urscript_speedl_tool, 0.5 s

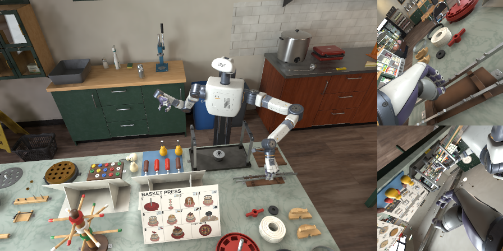R -232 1038 1528, -22 0 -98, 97 2 -22, 36, tips 15 21 124, 24 72 125, 6 72 125, -10 40 66, -21 39 59. L 484 1207 964, 1 100 -5, -9 5 99, 1, tips 15 -39 124, 23 -55 125, 5 -54 125, -10 -43 56, -21 -39 53. Base. Camera 1274, -2 62 78, 100 3 0

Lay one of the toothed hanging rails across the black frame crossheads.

speedl(in_tool([0.000, 0.000, 0.000, 0.00, 0.00, 0.00]), a=5) # right
rq_move(160) # right
set_thumb([0.000, 0.000, 0.000]) # right
set_index([0.000, 0.000, 0.000]) # right
set_middle([0.000, 0.000, 0.000]) # right
set_ring([0.000, 0.000, 0.000]) # right
set_little([0.000, 0.000, 0.000]) # right
speedl(in_tool([0.050, 0.022, -0.091, 0.00, 0.00, 0.02]), a=5) # left
rq_move(255) # left
set_thumb([0.000, 0.000, 0.000]) # left
set_index([0.000, 0.000, 0.000]) # left
set_middle([0.000, 0.000, 0.000]) # left
set_ring([0.000, 0.000, 0.000]) # left
set_little([0.000, 0.000, 0.000]) # left
set_base([0.000, 0.000, 0.000])
